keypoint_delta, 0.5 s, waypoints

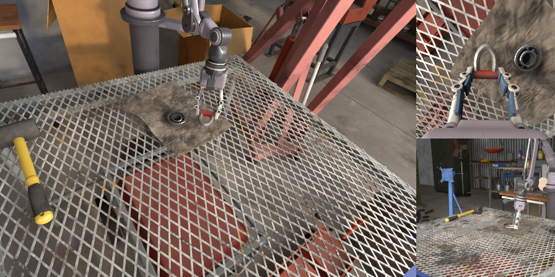R 66 508 616, -3 98 -20, -99 1 17, 49. Camera 553, 10 72 69, 99 -13 0

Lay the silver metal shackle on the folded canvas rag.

R500521499522499498477499506
